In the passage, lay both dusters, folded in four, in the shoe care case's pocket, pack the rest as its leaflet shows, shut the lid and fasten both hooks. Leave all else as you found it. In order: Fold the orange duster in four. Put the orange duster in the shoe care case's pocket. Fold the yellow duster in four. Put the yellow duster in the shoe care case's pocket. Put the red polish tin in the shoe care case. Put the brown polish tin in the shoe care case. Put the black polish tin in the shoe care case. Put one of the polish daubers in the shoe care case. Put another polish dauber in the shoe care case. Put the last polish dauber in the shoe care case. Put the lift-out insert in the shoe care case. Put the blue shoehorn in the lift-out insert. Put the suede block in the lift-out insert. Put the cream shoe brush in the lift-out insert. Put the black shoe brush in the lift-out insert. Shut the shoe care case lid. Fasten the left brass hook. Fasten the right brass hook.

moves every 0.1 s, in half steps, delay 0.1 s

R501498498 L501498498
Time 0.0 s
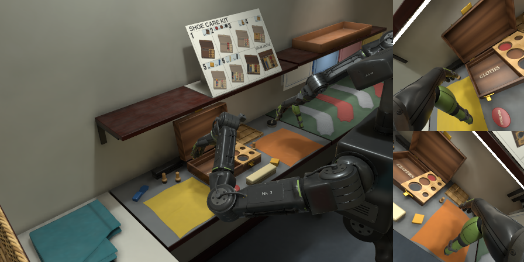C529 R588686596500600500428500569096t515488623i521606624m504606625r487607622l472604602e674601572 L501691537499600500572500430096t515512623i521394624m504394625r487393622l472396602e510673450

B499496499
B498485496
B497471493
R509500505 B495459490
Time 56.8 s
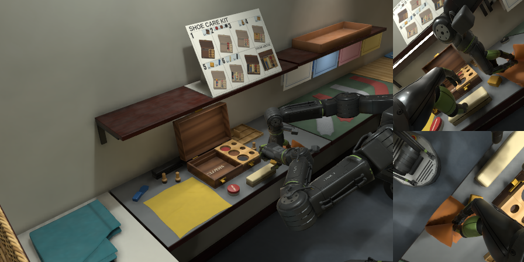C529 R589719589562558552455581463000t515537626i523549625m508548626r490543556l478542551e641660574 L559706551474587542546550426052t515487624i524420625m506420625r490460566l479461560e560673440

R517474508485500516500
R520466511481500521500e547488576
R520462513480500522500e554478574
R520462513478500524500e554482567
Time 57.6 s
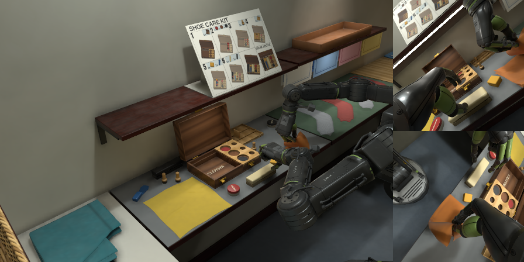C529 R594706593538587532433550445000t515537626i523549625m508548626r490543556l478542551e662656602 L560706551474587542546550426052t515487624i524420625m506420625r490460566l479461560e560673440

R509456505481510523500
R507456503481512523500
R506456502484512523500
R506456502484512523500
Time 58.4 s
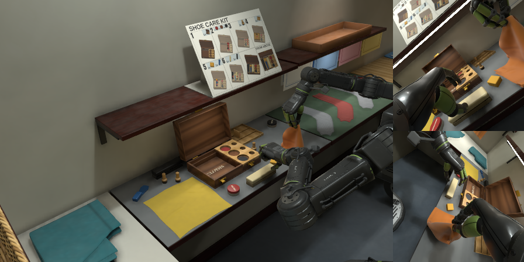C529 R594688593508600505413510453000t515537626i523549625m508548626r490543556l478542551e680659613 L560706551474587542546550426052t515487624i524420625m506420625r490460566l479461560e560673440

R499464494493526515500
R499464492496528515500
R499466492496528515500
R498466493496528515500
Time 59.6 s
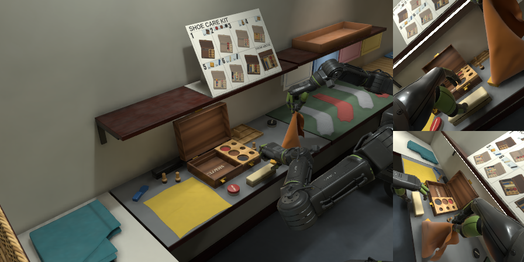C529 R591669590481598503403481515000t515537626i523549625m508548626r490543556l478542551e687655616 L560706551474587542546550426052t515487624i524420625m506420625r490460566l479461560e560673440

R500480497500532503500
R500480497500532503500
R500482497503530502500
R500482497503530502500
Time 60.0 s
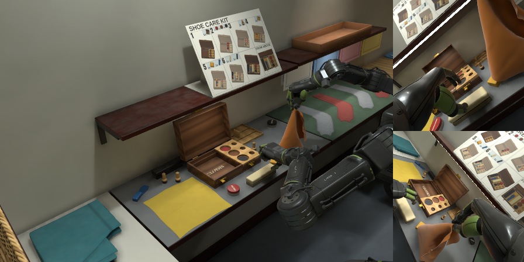C529 R590665589481598509410479538000t515537626i523549625m508547626r490543556l478542551e682652615 L560706551474587542546550426052t515487624i524420625m506420625r490460566l479461560e560673440

R500482497502532504500
R500480497502532504500e470474486
R500480497502532501500
R498480499502530501500
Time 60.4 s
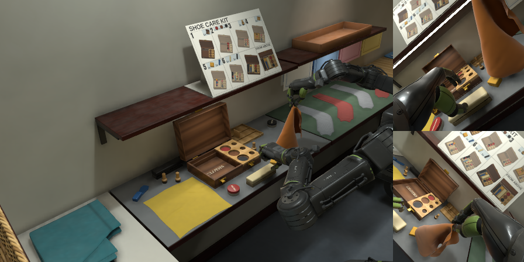C529 R589661589481597515422476558000t515537626i523549625m507547626r490543556l478542551e676647612 L560706551474587542546550426052t515487624i524420625m506420625r490460566l479461560e560673440

R498482499502528504500e471474482
R501486498502524504500e480470487
R501490498502518501500e486470489
R503492500500510500500e493476492
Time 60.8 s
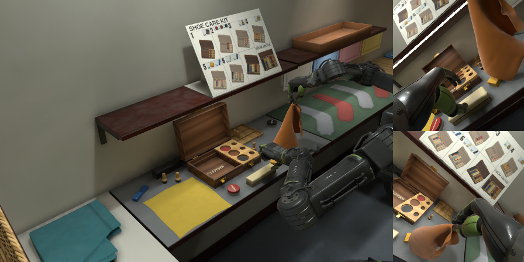C529 R589658589483597519436474572000t515537626i523549625m507547626r490543556l478542551e670641609 L559706551474587542546550426052t515487624i524420625m506420625r490460566l479461560e560673440

Re497494498
hold
hold
hold
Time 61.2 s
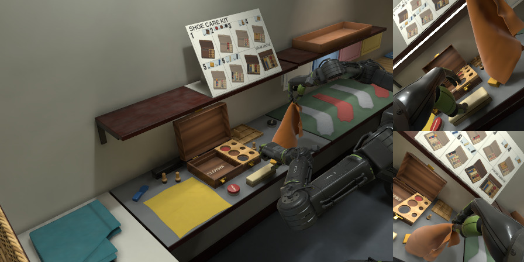C529 R589657589483597520438474574000t515537626i523549625m507547626r490543556l478542551e669639608 L560706551474587542546550426052t515487624i524420625m506420625r490460566l479461560e560673440

hold
hold
R503498500
hold
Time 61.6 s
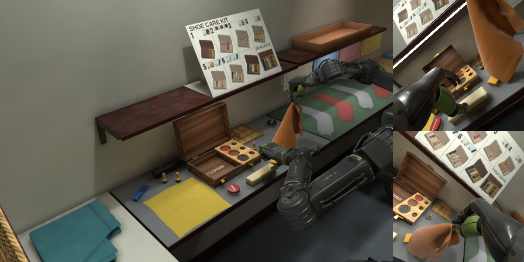C529 R589657589483597520438474574000t515537626i523549625m507547626r490543556l478542551e669639608 L560706551474587542546550426052t515487624i524420625m506420625r490460566l479461560e560673440

hold
hold
hold
hold
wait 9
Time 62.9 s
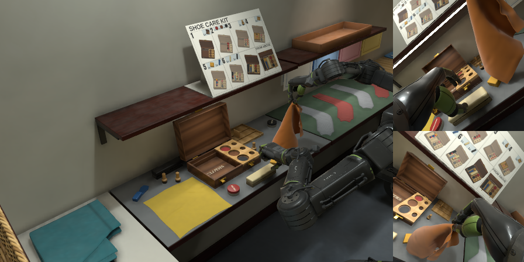C529 R589658589483597520438474574000t515537626i523549625m507547625r490543556l478542551e669639608 L560706551474587542546550426052t515487624i524420625m506420625r490460566l479461560e560673440

hold
hold
hold
hold
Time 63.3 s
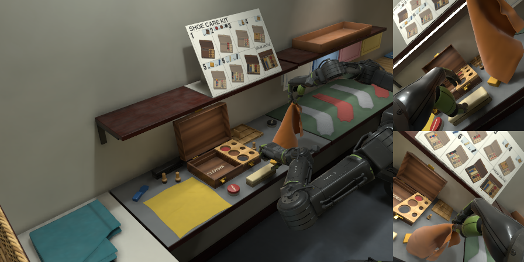C529 R589658589483597520438474574000t515537626i523549625m507547625r490543556l478542551e669639608 L560706551474587542546550426052t515487624i524420625m506420625r490460566l479461560e560673440

hold
hold
hold
hold
hold
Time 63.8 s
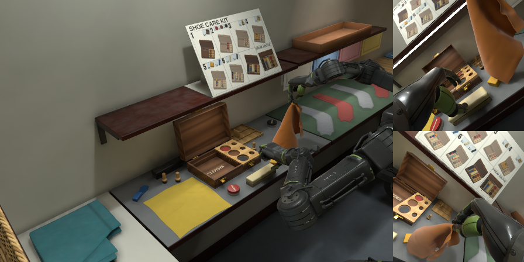C529 R589658589483597520438474574000t515537626i523549625m507547625r490543556l478542551e669639608 L560706551474587542546550426052t515487624i524420625m506420625r490460566l479461560e560673440

hold
hold
hold
hold
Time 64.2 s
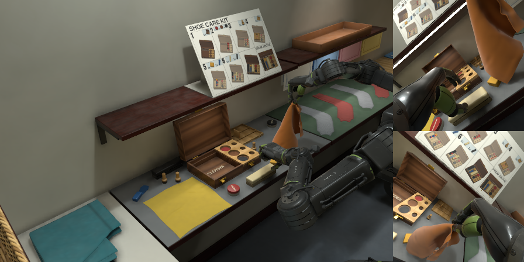C529 R589658589483597520438474574000t515537626i523549625m507547625r490543556l478542551e669639608 L560706551474587542546550426052t515487624i524420625m506420625r490460566l479461560e560673440

hold
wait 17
L506496499504498498500t500496500i500502500m500503500
L509494502506498492500t500494500i500511500m500511500
L516490502512496484500m500507500
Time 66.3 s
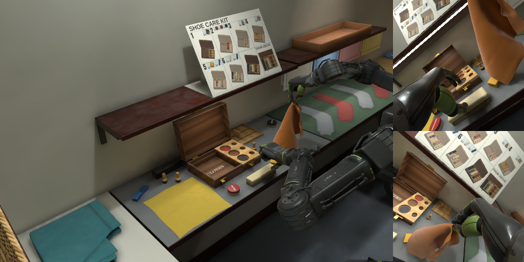C529 R589658589483597520438474574000t515537626i523549625m507547625r490543556l478542551e669639608 L560706551475586544547550427048t515485624i524421625m506422626r490460566l479461560e560673440

L520488503517494478500t500496500i500505500m500506500
L522488505519496477500t500496500i500502500m500503500
L522486505520496475500
L523486503520494475500t500496500
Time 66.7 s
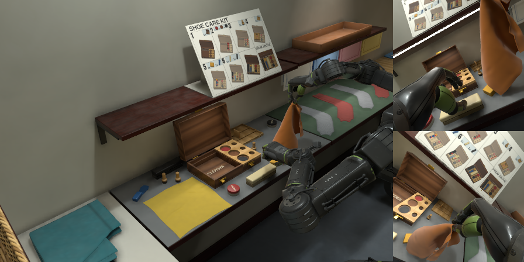C529 R589658589483597520438474574000t515537626i523549625m507547625r490543556l478542551e669639608 L564704553488583554558550435034t515479624i524430626m506430626r490460566l479461560e561674439

L525488504520494475500i500502499m500502499
L523488506521494473500t501492499i500505499m500504499r500499498l500499498e507510495
L523488506521494473500t500499500i500499500m500499500r500500501l501500500e507510495
L525490504520494475500m500498500r500500501l500500501e508514496
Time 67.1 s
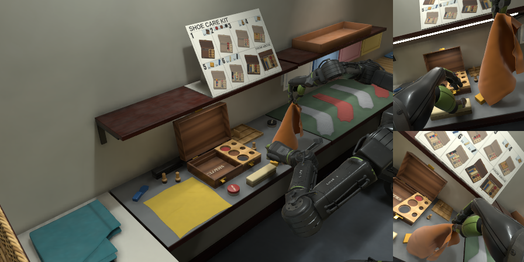C529 R589658589483597520438474574000t515537626i523549625m507547625r490543556l478542551e669639608 L570701554501575566570546446025t516473624i524433625m506433625r490460565l478461559e562676437

L525490504520494475500i500497501l500500501
L525488504522494476500
L526488506522494476500
L528490510521494473500
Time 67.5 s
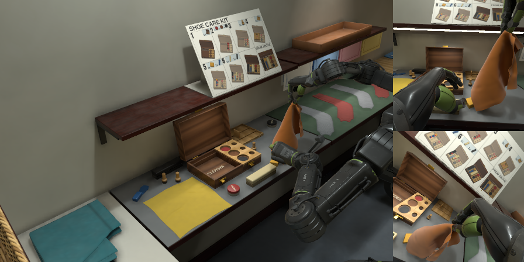C529 R589658589483597520438474574000t515537626i523549625m507547625r490543556l478542551e669639608 L575699556511563577581540456030t515476624i524430626m506430625r490460566l478461560e565680436

L532488515521494473500
L537486522520496475500
L538488526520496475500e524554527
L540488527520494475500e531558532
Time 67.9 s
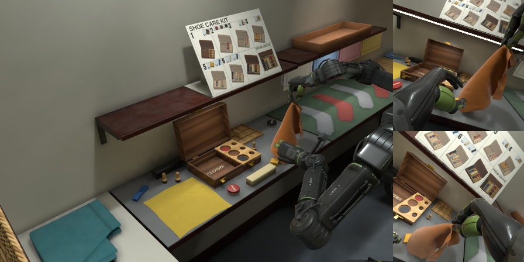C529 R589658589483597520438474574000t515537626i523549625m507547625r490543556l478542551e669639608 L582696560519547586589528465030t515476624i524430626m506430625r490460566l478461560e570690438

L542488528520494475500e538560536
L542486528520494475500
L538488526517494478500
L529490518514496483500
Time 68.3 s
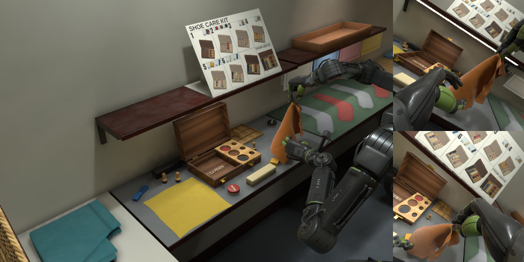C529 R589658589483597520438474574000t515537626i523549625m507547625r490543556l478542551e669639608 L590693566522529593595515473030t515476624i524430626m506430625r490460566l478461560e578703446

L518494512509498489500
L509496505
L504498501501500498500
L503498500
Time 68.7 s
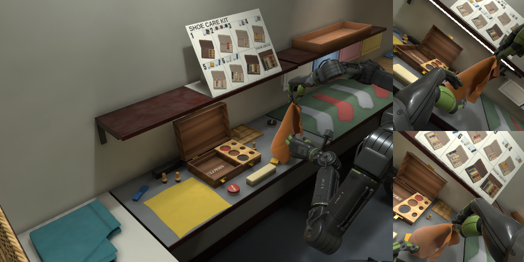C529 R589658589483597520438474574000t515537626i523549625m507547625r490543556l478542551e669639608 L594692569523522595596510475030t515476624i524430626m506430625r490460566l478461560e584709450

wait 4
L504498501
hold
hold
hold
L505496504
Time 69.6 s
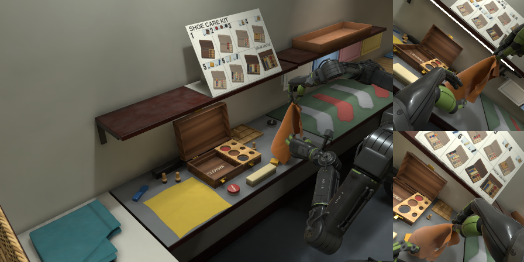C529 R589658589483597520438474574000t515537626i523549625m507547625r490543556l478542551e669639608 L594692569523522595596509475030t515476624i524430626m506430625r490460566l478461560e584709450

L507494508
L510492513
L512490517
L513492518
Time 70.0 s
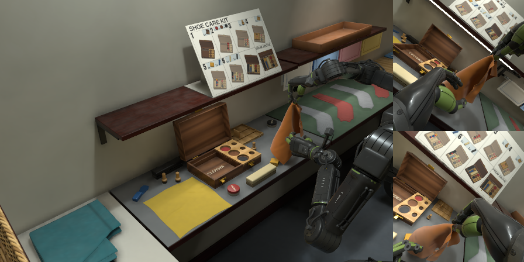C529 R589658589483597520438474574000t515537626i523549625m507547625r490543556l478542551e669639608 L595691571523522595596509475030t515476624i524430626m506430625r490460566l478461560e585710453

L513492518e498506524
L512494514
L513498513
L514500511
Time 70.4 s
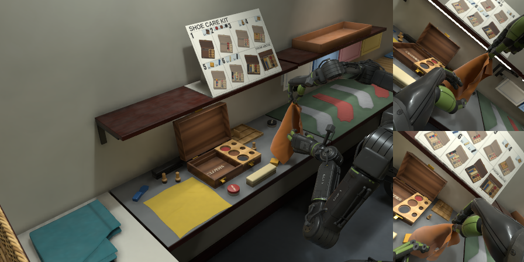C529 R589658589483597520438474574000t515537626i523549625m507547625r490543556l478542551e669639608 L597690575523522595596509475030t515476624i524430626m506430625r490460566l478461560e585712458

L515498510
L514498508
L512500510
L511500509
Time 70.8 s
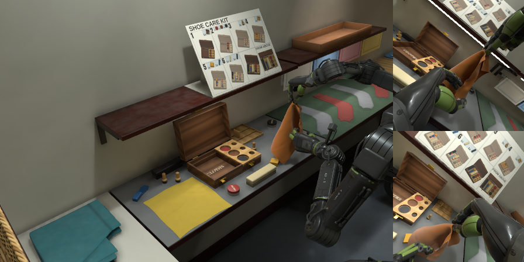C529 R589658589483597520438474574000t515537626i523549625m507547625r490543556l478542551e669639608 L600690577523522595596509475030t515476624i524430626m506430625r490460566l478461560e587714461

L508498506
L506498502
hold
hold
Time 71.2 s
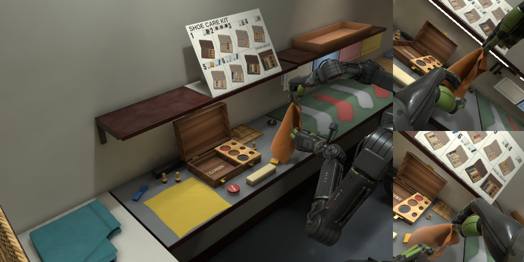C529 R589658589483597520438474574000t515537626i523549625m507547625r490543556l478542551e669639608 L601690578523522595596510475030t515476624i524430626m506430625r490460566l478461560e589715463

hold
hold
Lt500499500i500503499
Lt500495500i500506499m500504500
hold
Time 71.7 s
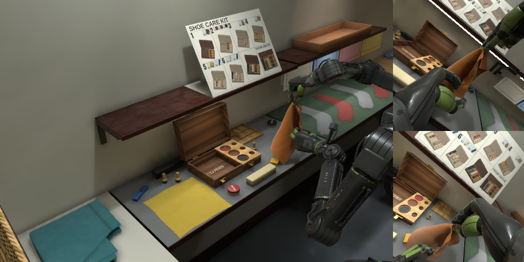C529 R589658589483597520438474574000t515537626i523549625m507547625r490543556l478542551e669639608 L601690578523522595596509475029t515475624i524432625m506431625r490460566l478461560e589715463

Lt500495500i500504500m500504500
Lt500496500i500503500m500504500
Lt500496500i500503500m500504500
Lt500496500i500504500m500504500
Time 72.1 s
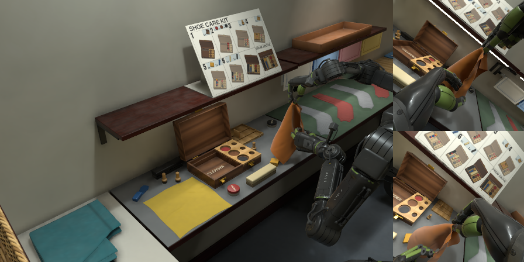C529 R589658589483597520438474574000t515537626i523549625m507547625r490543556l478542551e669639608 L601690578523522595596509475017t515469624i524438625m506436625r490460566l478461560e589715463

Lt500496500m500504500
Lt500496500i500504500m500504500
Lt500496500i500504500m500504500
Lt500496500i500504500m500504500
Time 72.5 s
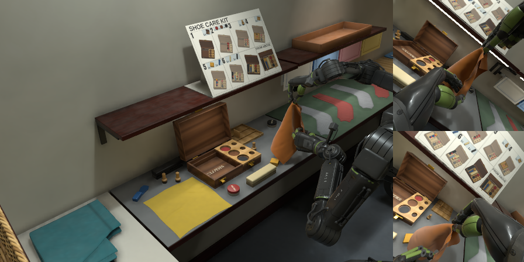C529 R589658589483597520438474574000t515537626i523549625m507547625r490543556l478542551e669639608 L601690578523522595596509475007t516464624i524442625m506441625r490460566l478461560e589715463

Lt499496500i500504500m500504500
Lt499496500i500504500m500505500
Lt500496500i500504500m500505500
Lt500495500i500505500m500505500
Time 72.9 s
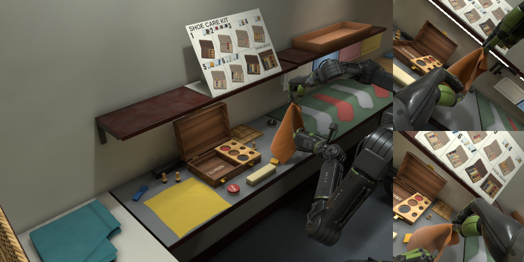C529 R589658589483597520438474574000t515537626i523549625m507547625r490543556l478542551e669639608 L601690578523522595596509475000t515460625i524446625m506446625r490460566l478461560e589715463

Lt500493500i500505500m500506500
Li499506498m500506499
Lt501490497i498506498m499505497r500500499
Lt502478493i497510496m498511494r500500497l501500498
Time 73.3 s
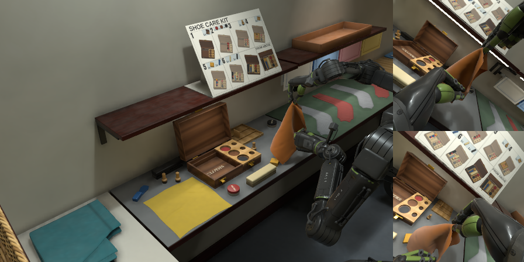C529 R589658589483597520438474574000t515537626i523549625m507547625r490543556l478542551e669639608 L601690578523522595596509475000t515461626i524450625m507449627r490460566l478461560e589715463

Lt503470488i496513494m498515492
Lt504469487i495513494r500500497l501500497
L502498501t504470488r500500497
Li495508496r500500497l501500498
